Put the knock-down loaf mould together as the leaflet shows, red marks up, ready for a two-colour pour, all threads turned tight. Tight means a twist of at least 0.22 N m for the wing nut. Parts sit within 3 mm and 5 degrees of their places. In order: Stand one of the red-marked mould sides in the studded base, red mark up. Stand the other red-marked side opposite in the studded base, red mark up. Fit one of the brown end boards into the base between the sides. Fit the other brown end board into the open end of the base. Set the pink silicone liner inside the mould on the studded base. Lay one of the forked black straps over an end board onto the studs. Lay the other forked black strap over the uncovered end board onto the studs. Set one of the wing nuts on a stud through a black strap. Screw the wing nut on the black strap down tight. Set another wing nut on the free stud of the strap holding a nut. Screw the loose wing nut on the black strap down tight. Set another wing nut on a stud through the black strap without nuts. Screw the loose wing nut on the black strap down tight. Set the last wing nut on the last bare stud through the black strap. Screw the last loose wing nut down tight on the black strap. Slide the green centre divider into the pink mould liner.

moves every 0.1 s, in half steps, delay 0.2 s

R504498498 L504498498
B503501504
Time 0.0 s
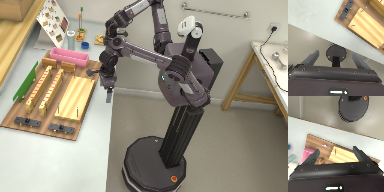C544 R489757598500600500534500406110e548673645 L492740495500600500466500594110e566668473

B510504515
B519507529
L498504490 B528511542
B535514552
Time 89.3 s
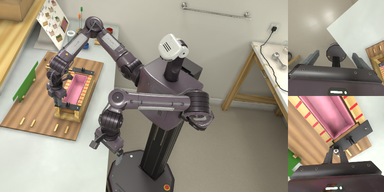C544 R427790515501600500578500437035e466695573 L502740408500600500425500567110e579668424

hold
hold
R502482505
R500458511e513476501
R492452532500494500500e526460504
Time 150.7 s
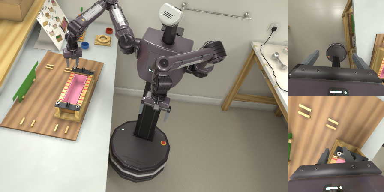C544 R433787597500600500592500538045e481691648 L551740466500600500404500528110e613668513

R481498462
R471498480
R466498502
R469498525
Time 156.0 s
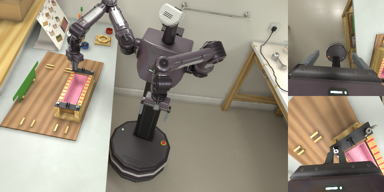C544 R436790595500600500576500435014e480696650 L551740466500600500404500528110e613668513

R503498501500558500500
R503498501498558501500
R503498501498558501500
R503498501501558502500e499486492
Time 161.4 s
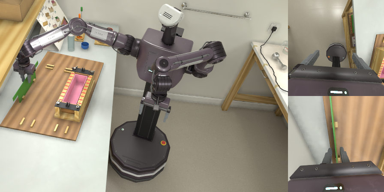C544 R371799560499600499599501488026e443706587 L551740466500600500404500528110e614668513

hold
R505496502
hold
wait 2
R503498503501500502474
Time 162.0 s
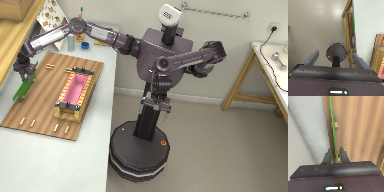C544 R371798560499600499599501488026e443706587 L551740466500600500404500528110e614668513

hold
R505496502500500500500
hold
hold
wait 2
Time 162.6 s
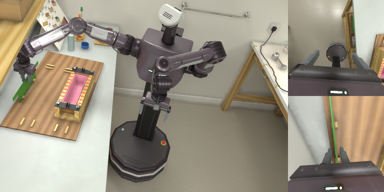C544 R371798560499600500599501488026e443706587 L551740466500600500404500528110e614668513

hold
hold
hold
R505484502
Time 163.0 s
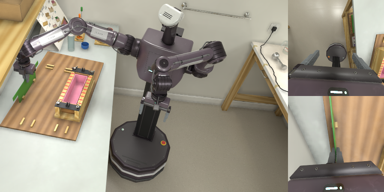C544 R371798560499600499599501488003e443706587 L551740466500600500404500528110e614668513

R506462504
R518438501
R539422498
R560426497e519448538
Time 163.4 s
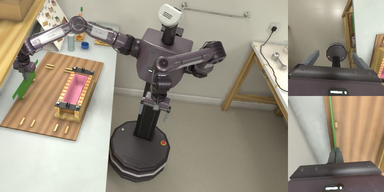C544 R371793561499600500599501488003e443704588 L551740466500600500404500528110e614668513

R576446499e526446548
R589464498e526458552
R596474494e525472555
R598480493501500497500
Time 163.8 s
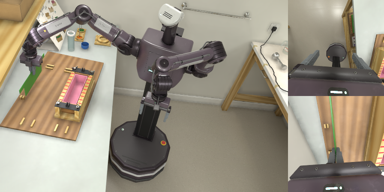C544 R385780559498600499599502488003e448693598 L551740466500600500404500528110e614668513

R600482493e526478543
R600480493e533468534
R602480492e532472532
R602480494e525484532
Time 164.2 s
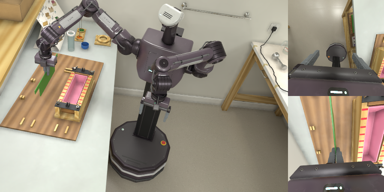C544 R406776558499600500599501488003e455687611 L551740466500600500404500528110e613668513

R600480493
R599484491
R599486491
R589490493
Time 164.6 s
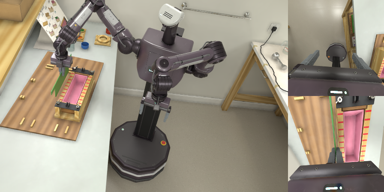C544 R428772556499600500599501488003e462682620 L551740466500600500404500528110e613668513

R567500494
R544506496
R521508497
R506506499
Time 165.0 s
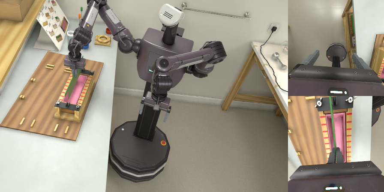C544 R445771554499600500599501488003e464683625 L551740466500600500404500528110e613668513

hold
R503498501500500500500
hold
hold
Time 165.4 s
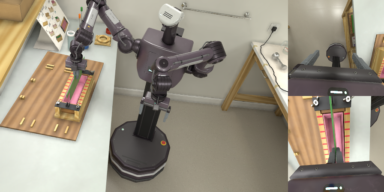C544 R446773554500600500599500488003e463684625 L551740466500600500404500528110e613668513

hold
hold
R501500502
hold
hold
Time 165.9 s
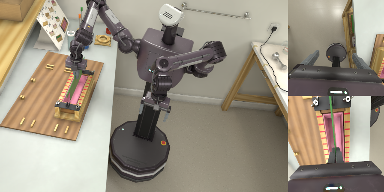C544 R446773554500600500599500488003e463684625 L551740466500600500404500528110e613668513

hold
R503500501
R502506499
R502510499
R502508499
R503508501
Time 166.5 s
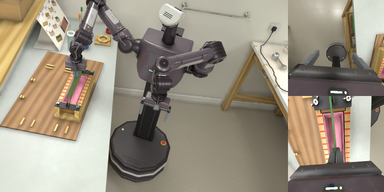C544 R446774554500600500599500488003e463685624 L551740466500600500404500528110e613668513

R501508502498500501500
R502508504
R503506503
hold
